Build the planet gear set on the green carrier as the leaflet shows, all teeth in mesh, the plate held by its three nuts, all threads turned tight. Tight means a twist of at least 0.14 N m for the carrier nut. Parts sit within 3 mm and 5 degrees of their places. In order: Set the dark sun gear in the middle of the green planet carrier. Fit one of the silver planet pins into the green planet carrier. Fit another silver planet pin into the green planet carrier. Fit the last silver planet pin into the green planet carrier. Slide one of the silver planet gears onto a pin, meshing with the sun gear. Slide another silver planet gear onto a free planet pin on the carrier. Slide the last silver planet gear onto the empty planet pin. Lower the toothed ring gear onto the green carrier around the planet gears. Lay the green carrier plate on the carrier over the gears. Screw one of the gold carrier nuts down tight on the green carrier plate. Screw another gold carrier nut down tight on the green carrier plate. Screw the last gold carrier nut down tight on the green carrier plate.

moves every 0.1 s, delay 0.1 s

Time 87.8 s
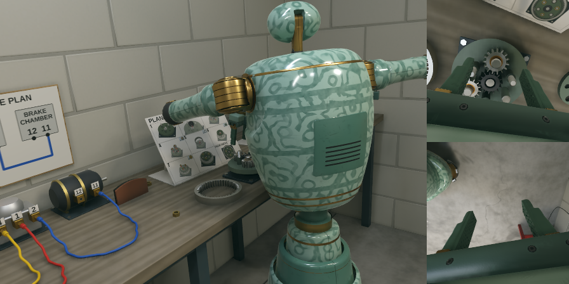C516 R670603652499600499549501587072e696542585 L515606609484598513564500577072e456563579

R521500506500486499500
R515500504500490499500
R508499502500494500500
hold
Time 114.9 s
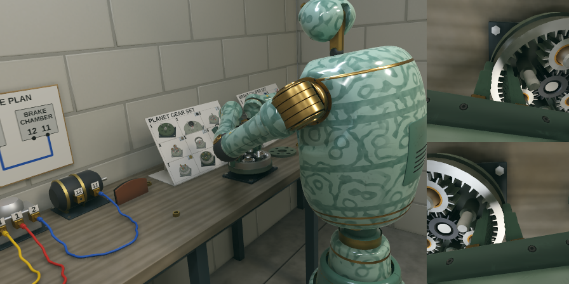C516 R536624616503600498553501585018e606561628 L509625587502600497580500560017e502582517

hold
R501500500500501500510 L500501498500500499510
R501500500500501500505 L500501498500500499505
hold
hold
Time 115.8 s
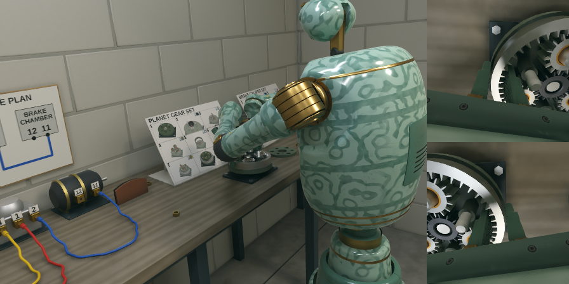C516 R536624616502600498554501584023e606561628 L509626587503600497580499560022e502582517

R500478500 L501479500
R500470499 L501470499
R505471505 L498467493500498500500
R513478517501499500500 L495468484500494500500
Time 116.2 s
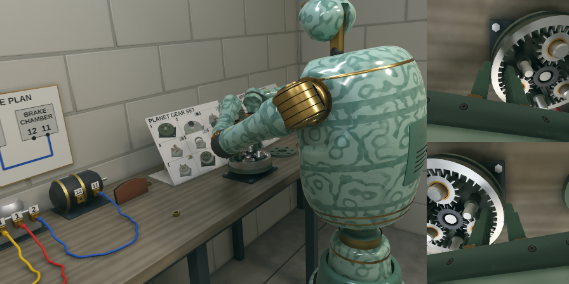C516 R536616616502600498554501584023e606556629 L509617587503600498580499560022e499578518

R522489528 L491476475500489500500
R528500534500499500500 L488487467500485500500
R531507537500499500500 L486494461499483500500
R532509538501499501500 L486496458499482500500
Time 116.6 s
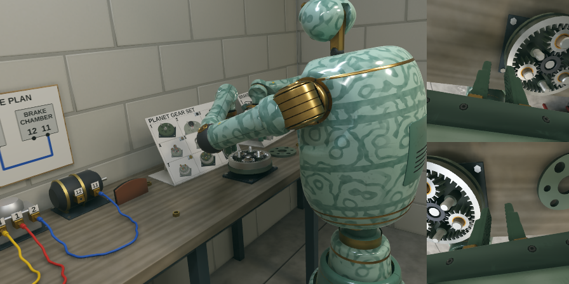C516 R543610624502600498553500585023e616552631 L506608580502600499572499569022e488572510

R531508538501498501500 L486495458499482500500
R531508538 L485495458499482501500
R530511536501499500500 L485496459499482500500e482493460
R528516534501499501500 L486497459500482500500e486495460
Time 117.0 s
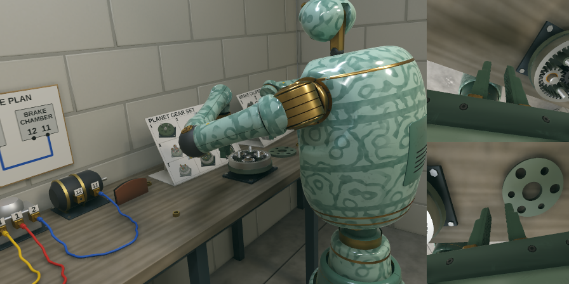C516 R558615642501600499551501586023e629552632 L498605560501600500549500587022e477568494

R522519527 L485496460500483500500
R514520516501499500500 L485496460499483500500
R506515506 L487497465499485500500
R501507501 L490498473500488500500
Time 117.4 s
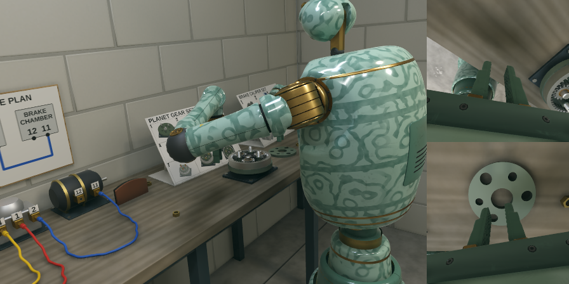C516 R568623654500600499550500587023e635554631 L492603543500600500525500597022e471566476

L495498483500492500500
hold
hold
L500500500
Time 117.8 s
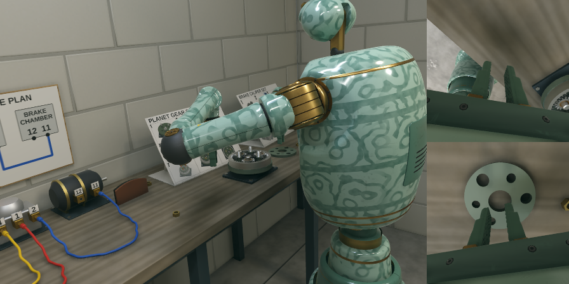C516 R568625654500600500549500587023e635555631 L489603535500600500512500599022e469563467

hold
hold
R501500500500500500477
hold
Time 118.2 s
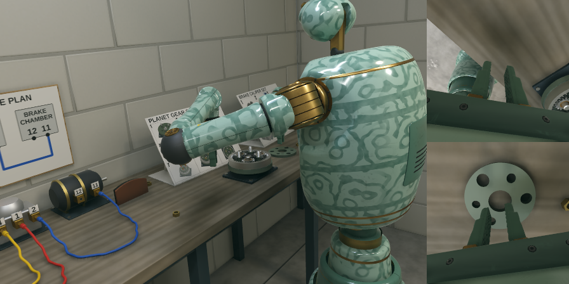C516 R568625654500600500549500587021e635555631 L489603535500600500513500599022e469563467

hold
hold
R500501499
R502509500
R504518500
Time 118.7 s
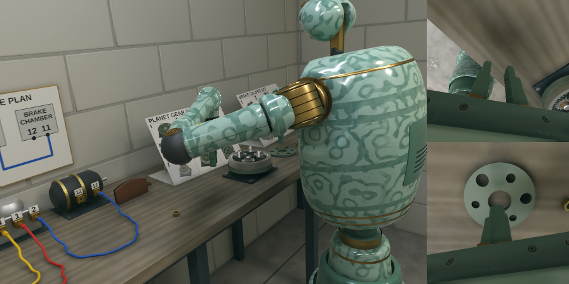C516 R568625654500600500550500587000e635555631 L489603536500600500513500599022e469563467

R504521500
R502520500
R501517500
R501514499
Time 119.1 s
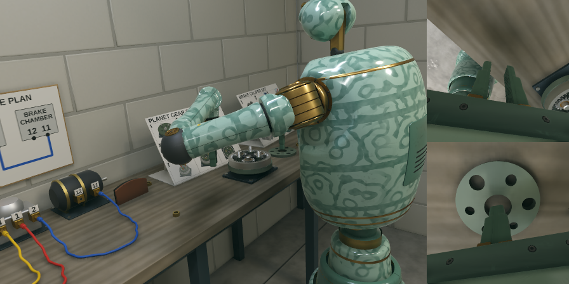C516 R569633654500600500550500587000e635559630 L489603536500600500513500599022e469563467

R500508499
hold
hold
hold
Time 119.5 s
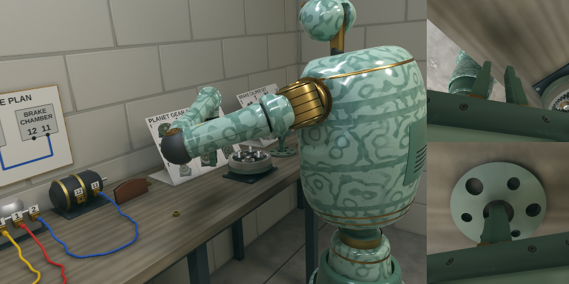C516 R569637654500600500550500587000e634561630 L489603536500600500513500599022e469563467

R501498500500500501536
hold
R500498500
hold
R499497499
R499495499
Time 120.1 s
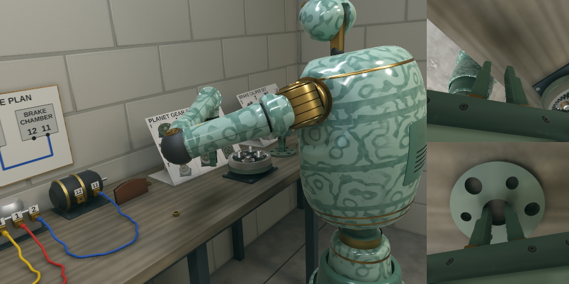C516 R570637654500600500550500587021e634561630 L489603536500600500513500599022e469563467

R500487500
R499477499500501500500
R495467491500506500500
R490462481500510500500
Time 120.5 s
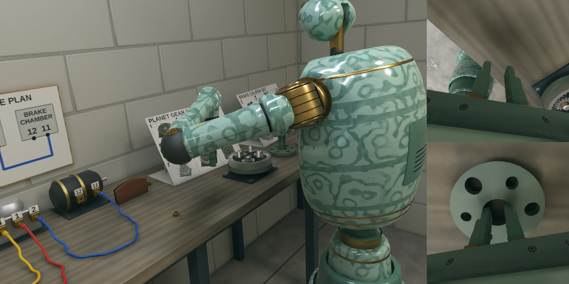C516 R569633654500600500550500587021e635559630 L489603536500600500513500599022e469563467

R484466469500511500500
R479472458500512500500
R476476453501512501500
R476477452500512501500
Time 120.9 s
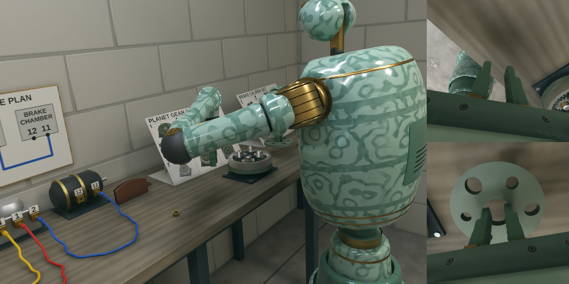C516 R563620642500600500563500578021e634555631 L489603536500600500513500599022e469563467

R476477452500512500500
R476478453500512500500
R476478452500511501500
R476478453500511501500
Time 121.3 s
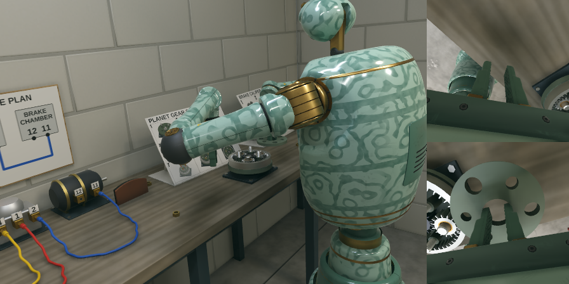C516 R552612622500600500576500565021e624555632 L489603536500600500513500599022e469563467

R477482453499513500500
R478488454499513500500
R484499466500511500500
R491509481500508500500
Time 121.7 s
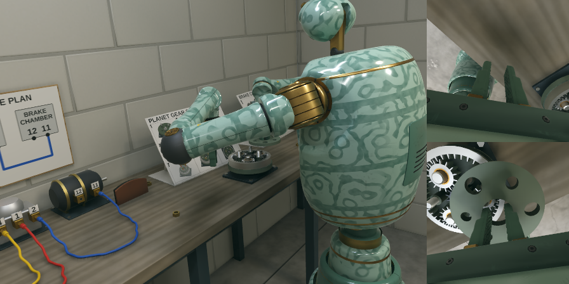C516 R542606603500600500587500549021e609555630 L488603536500600500513500599022e469563467

R497509493500505501500
hold
R501497499
hold
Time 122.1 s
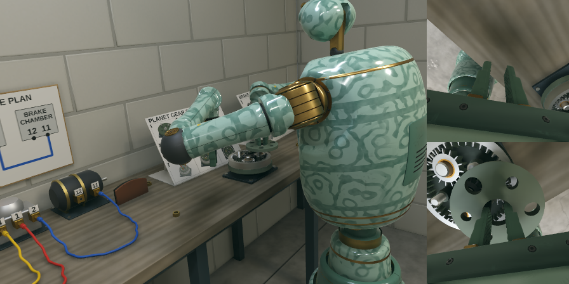C516 R539609598500600500591500541021e605559628 L489603536500600500513500599022e469563467

hold
hold
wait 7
R489497500
R478498501500501499500
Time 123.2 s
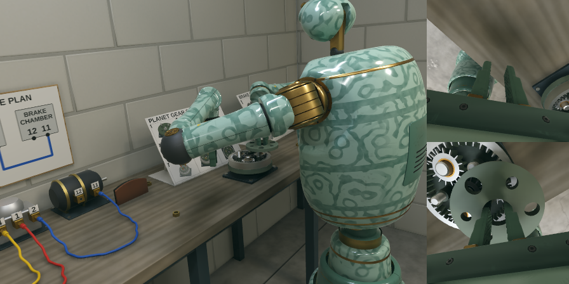C516 R539609598500600500591500542021e605559628 L488603536500600500513500599022e469563467

R471498501
R472498501
R482498501500501500500
R493499500
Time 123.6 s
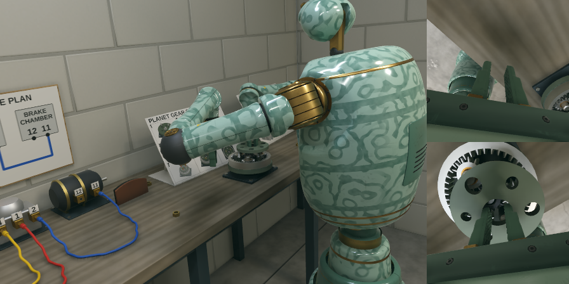C516 R528610599501600500591499541021e595558625 L488603536500600500513500599022e469563467

R499501499
R500502499
R500503499
R501505500
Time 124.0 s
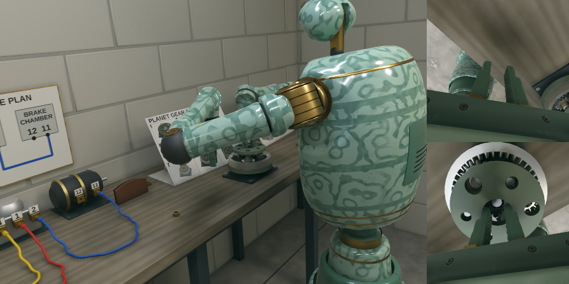C516 R526611599501600500592499540021e594559624 L489603536500600500513500599022e469563467

R501505500
R501504500
R501505499
R501506499
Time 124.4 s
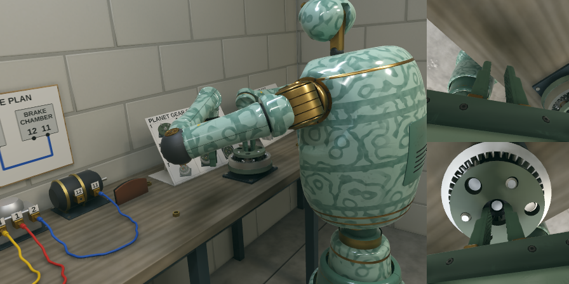C516 R526615599501600500592499540021e594561623 L488603536500600500513500599022e469563467

R501503500
hold
hold
hold
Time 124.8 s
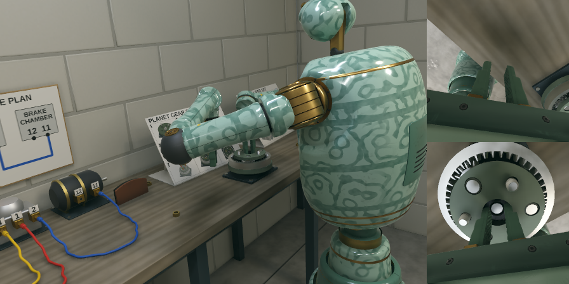C516 R526617599501600500592500540021e594562623 L488603536500600500513500599022e469563467

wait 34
R501497499500500500491
hold
R501497499
R501497500
R500490500
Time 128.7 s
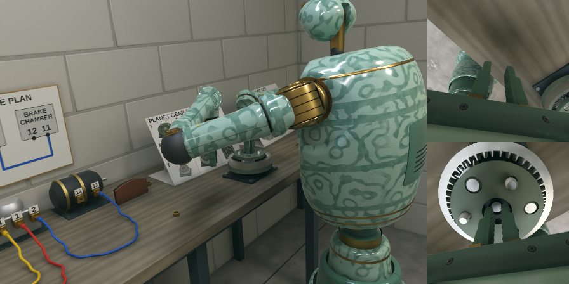C516 R526616599501600500592500540012e594562623 L489603536500600500513500599022e469563467

R502483502500499500500
R509481511500496500500e510491507
R519484523500493500500
R527493534500489500500
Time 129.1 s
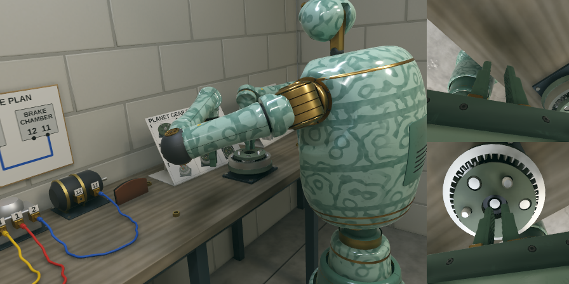C516 R528611601501600500591499542012e596559625 L488603535500600500513500599022e469563467

R533500540500487500500
R535504542500486500500
R535504542500486500500
R535504542500486499500
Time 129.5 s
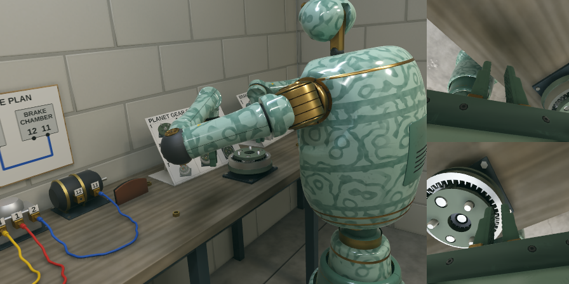C516 R541610617500600500581500558012e612555630 L489603536500600500513500599022e469563467

R535504542500487499500
R535504542500487500500
R535504542500486500500
R535504543500486500500
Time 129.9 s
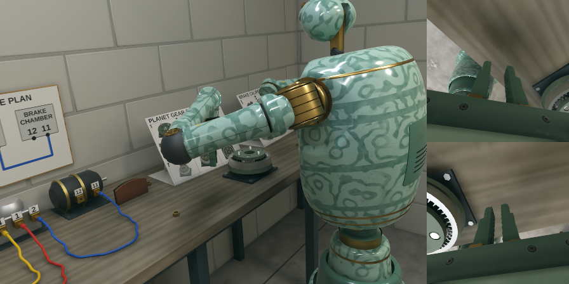C516 R556612635500600500568500573012e628553632 L489603536500600500513500599022e469563467

R534503542500486500500
R535503542501486500500
R535504542501486500500
R535504542500486499500
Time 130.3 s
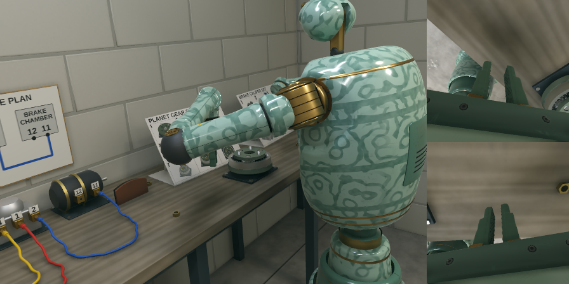C516 R572613653500600499551501586012e640551631 L489603536500600500513500599022e469563467

R535505541500486499500
R534509541501485500500
R532514537501485500500
R522518526500487500500
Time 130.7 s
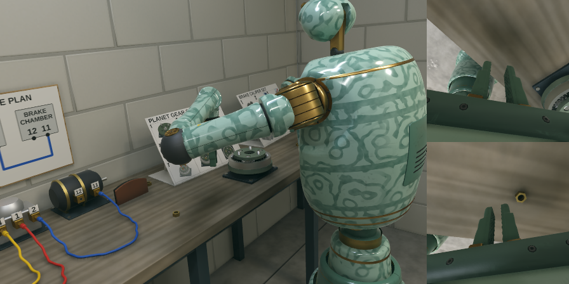C516 R587616671500600500531500595012e645550630 L489603536500600500513500599022e469563467

R511519513500490500500
R504513504
hold
hold
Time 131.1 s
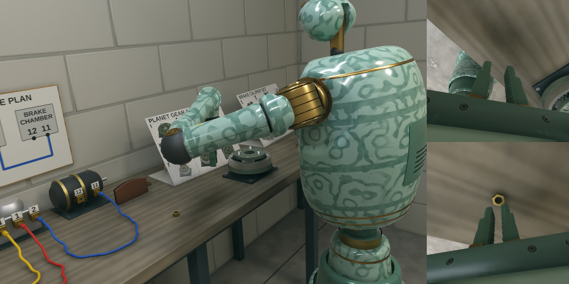C516 R593623678500600499518501598012e644553630 L489603536500600500513500599022e469563467

hold
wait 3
R499499499
hold
hold
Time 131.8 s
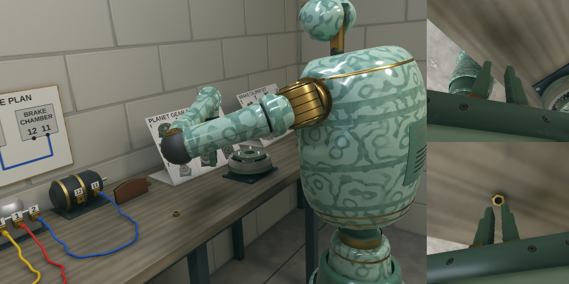C516 R593624678500600500518500598012e644553630 L489603536500600500513500599022e469563467

hold
R500500500500500500534
hold
hold
hold
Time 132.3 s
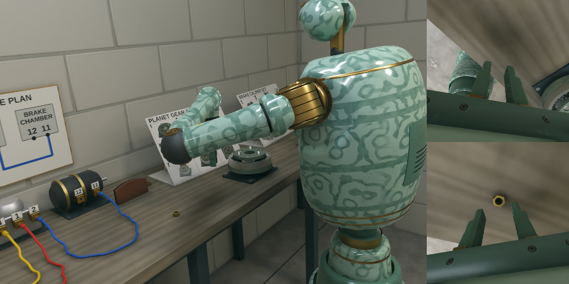C516 R593624678500600500518500598046e644553630 L489603536500600500513500599022e469563467

R501505499
R502515499
R503522499
R502522499501501500500
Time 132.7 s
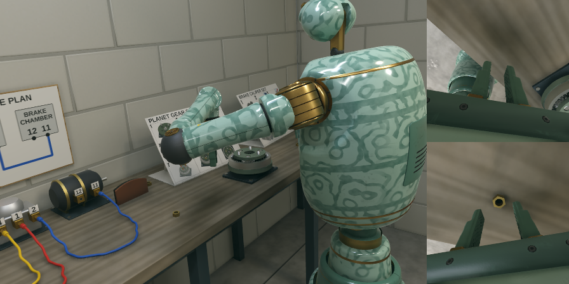C516 R593627678500600500518500598046e644554630 L489603535500600500513500599022e469563467

R501519499
R501516499500500500500
R501511499
R500505500
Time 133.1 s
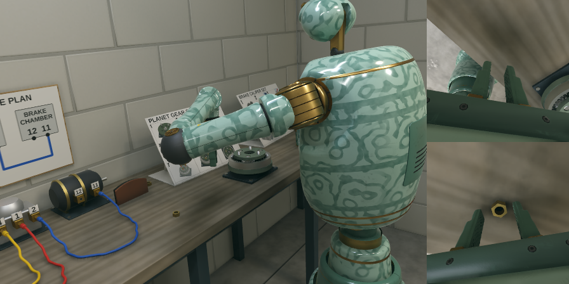C516 R594636678500600500519500598046e642558629 L489603535500600500513500599022e469563467

hold
hold
R500499499500500500460
R500499500500500500460
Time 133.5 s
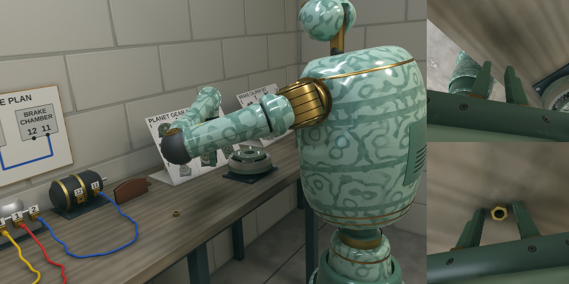C516 R594637678500600500518500598046e642558629 L489603536500600500513500599022e469563467

R500499500500500500464
hold
R500498499
R500491500
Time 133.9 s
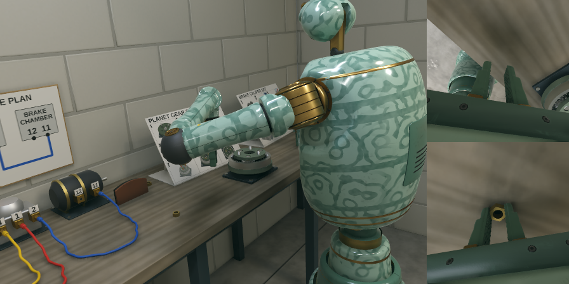C516 R594637678500600500518500598021e642558629 L489603536500600500513500599022e469563467

R499484498500499500500
R492483490500494500500
R483485481500489500500
R475487474500485500500
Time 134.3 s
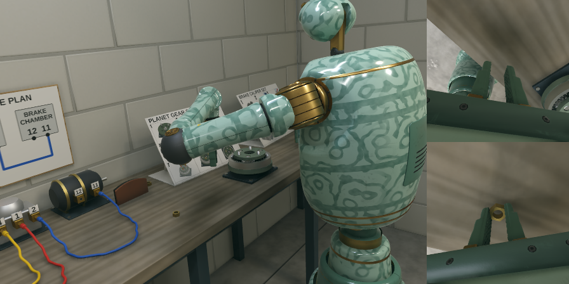C516 R591631675500600500513500599021e643556629 L489603536500600500513500599022e469563467

R472488470500483500500
R471488468500482500500
R471488468499482500500
R471488468499481500500
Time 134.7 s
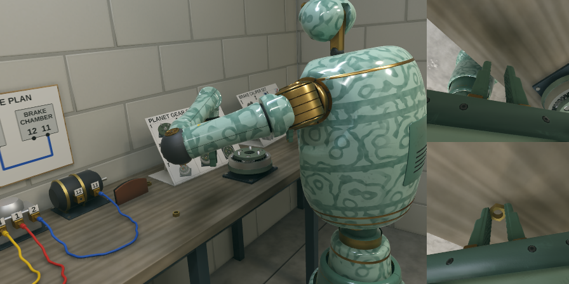C516 R579626662500600501487499599021e642554630 L489603536500600500513500599022e469563467

R471488469499481500500
R471488468499482500500
R471487469500482500500
R471487468500482500500
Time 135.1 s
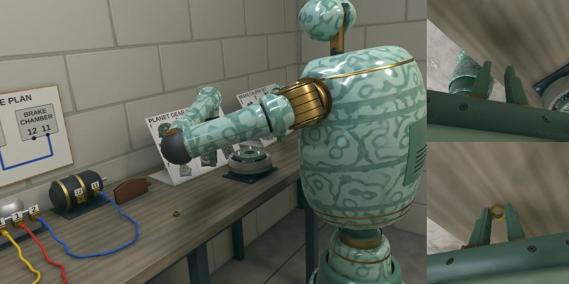C516 R566621649500600500460500592021e636553631 L489603536500600500513500599022e469563467

R471488468500482500500
R471488468499482500500
R471487468499481501500
R471488468500481500500
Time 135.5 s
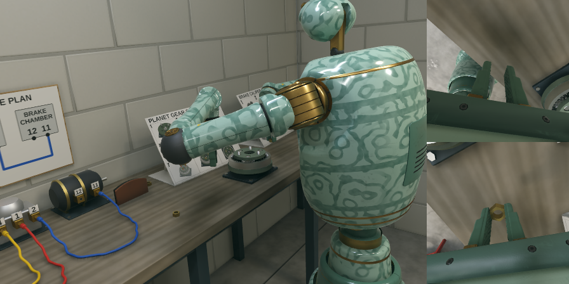C516 R553616636500600500436500577021e626551632 L489603536500600500513500599022e469563467

R471488469500482500500
R471488469499482500500
R472487468499482501500
R472488468500482501500
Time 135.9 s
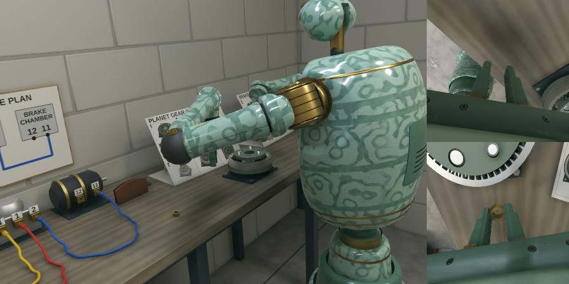C516 R541611622500600500417500556021e613548631 L489603536500600500513500599022e469563467

R473488470500483500500
R478491476500486500500
R484493482500490500500
R493496491500495500500
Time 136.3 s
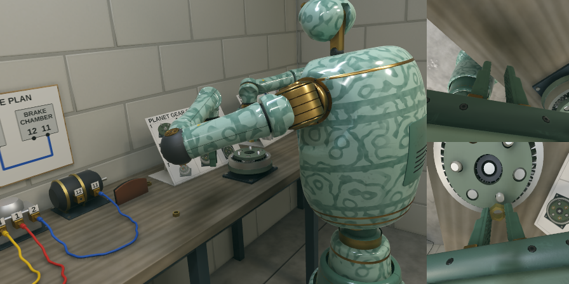C516 R530606611500600500407500536021e601545628 L488603535500600500513500599022e469563467

hold
hold
hold
hold
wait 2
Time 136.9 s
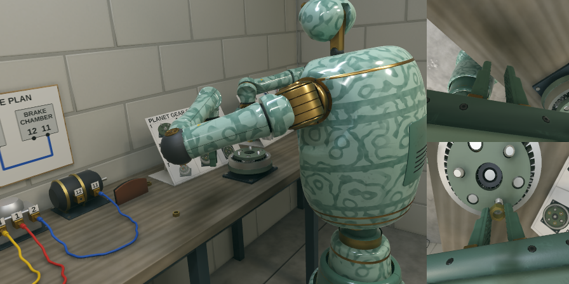C516 R529606610500600500406500533021e598545627 L489603536500600500513500599022e469563467

hold
R500508501
R499515501
R500514500
R500508500
